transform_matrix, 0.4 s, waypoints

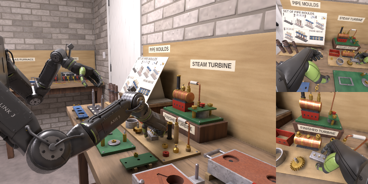R 622 -133 879, 9 46 -89, 98 -17 1, 25, tips 15 19 125, 15 74 126, 6 43 74, -10 40 66, -21 39 60. L 452 184 1055, 23 -60 -76, -93 -36 0, 70, tips 15 -4 124, 21 -90 125, 4 -89 125, -12 -90 122, -28 -92 108. Camera 252 -819 1196, 40 90 -18, 91 -41 -1
right matrix: 0.149 0.985 0.087 0.622 0.873 -0.173 0.456 -0.133 0.464 0.008 -0.886 0.879; gripper: 0.025; thumb: 0.015 0.019 0.125; index: 0.015 0.074 0.126; middle: 0.006 0.043 0.074; ring: -0.010 0.040 0.066; little: -0.021 0.039 0.060
left matrix: 0.272 -0.934 0.234 0.452 -0.715 -0.358 -0.601 0.184 0.645 -0.004 -0.765 1.055; gripper: 0.070; thumb: 0.015 -0.004 0.124; index: 0.021 -0.090 0.125; middle: 0.004 -0.089 0.125; ring: -0.012 -0.090 0.122; little: -0.028 -0.092 0.108

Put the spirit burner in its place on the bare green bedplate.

right matrix: 0.149 0.985 0.088 0.622 0.873 -0.173 0.456 -0.133 0.465 0.009 -0.885 0.879; gripper: 0.013; thumb: 0.015 0.027 0.125; index: 0.015 0.066 0.126
left matrix: 0.272 -0.934 0.234 0.452 -0.715 -0.358 -0.601 0.184 0.644 -0.004 -0.765 1.055; little: -0.027 -0.092 0.109
